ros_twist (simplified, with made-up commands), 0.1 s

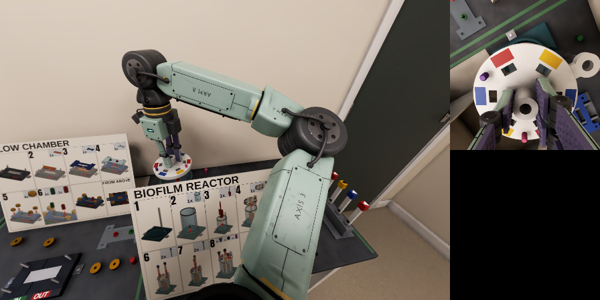R 603 163 244, -1 0 -100, 95 -32 -1, 22. Base. Camera 243 0 544, 80 0 -60, 0 -100 0

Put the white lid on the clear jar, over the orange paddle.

twist: {linear: {x: -0.001, y: 0.002, z: -0.056}, angular: {x: 0.00, y: 0.00, z: 0.00}}
gripper: {position: 0.013}
cmd_vel: {linear: {x: 0.000, y: 0.000}, angular: {z: 0.00}}
